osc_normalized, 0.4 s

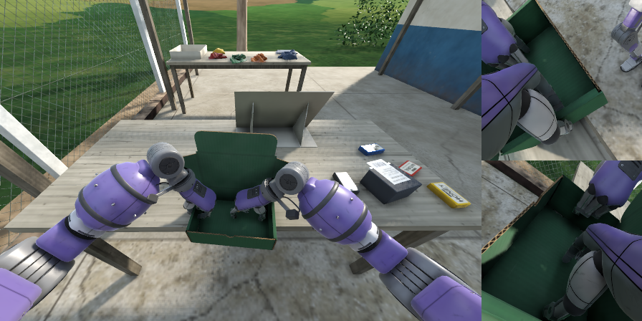R 435 -21 796, 1 1 -100, 10 100 1, 48, tips 13 2 124, 14 88 125, 6 44 73, -10 41 65. L 427 135 825, 3 31 -95, 9 95 31, 0, tips 16 -34 122, 17 -53 122, 7 -45 63, -10 -43 56. Base. Head 0 43. Camera 177 0 1291, 73 0 -68, 0 -100 0

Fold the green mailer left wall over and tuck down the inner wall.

[0.000, 0.000, 0.000, 0.000, 0.000, 0.000, 0.01, 0.000, 0.000, 0.000, 0.000, 0.000, 0.000, 0.000, 0.000, 0.000, 0.000, 0.000, 0.000, 0.000, 0.023, 0.033, -0.354, 0.038, -0.003, 1.00, 0.000, 0.000, 0.000, 0.000, 0.000, 0.000, 0.000, 0.000, 0.000, 0.000, 0.000, 0.000, 0.000, 0.000, 0.000, 0.000, 0.000]
